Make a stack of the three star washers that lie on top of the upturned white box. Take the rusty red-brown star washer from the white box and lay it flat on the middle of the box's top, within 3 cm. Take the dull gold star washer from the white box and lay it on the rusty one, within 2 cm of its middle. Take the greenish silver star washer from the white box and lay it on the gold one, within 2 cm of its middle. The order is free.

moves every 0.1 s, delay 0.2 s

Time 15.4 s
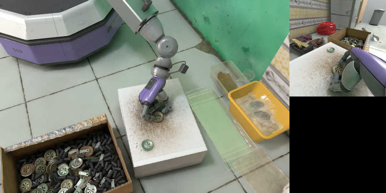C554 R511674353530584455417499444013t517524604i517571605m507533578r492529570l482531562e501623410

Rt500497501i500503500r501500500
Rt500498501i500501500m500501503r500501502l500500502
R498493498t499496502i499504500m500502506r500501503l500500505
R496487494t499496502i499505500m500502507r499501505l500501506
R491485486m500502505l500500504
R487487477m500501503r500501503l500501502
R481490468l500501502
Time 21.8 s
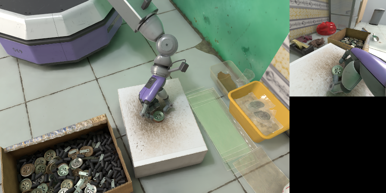C554 R511671353531584455417500444022t516519606i517577605m507535584r492530575l482531566e500620410

R493460509499500499500l500501504
R491456513498500499500
R490461515
R492471513499500499500
R495483508
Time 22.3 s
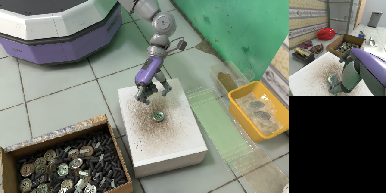C554 R508653358532582453417500444025t516517606i516579605m506536586r491531578l482532570e497607414

hold
hold
hold
hold
hold
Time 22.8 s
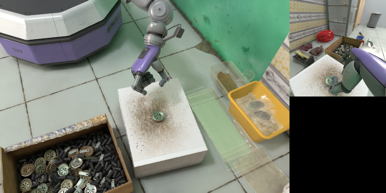C554 R506647360532582453417500444025t516517606i516579605m506536586r491531578l482532570e494600418

hold
hold
hold
hold
hold
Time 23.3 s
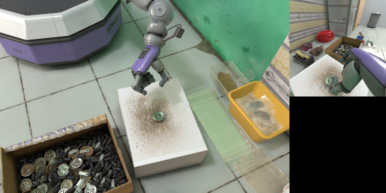C554 R506647360532582453417500444025t516517606i516579605m506536586r491531578l482532570e494600418

done
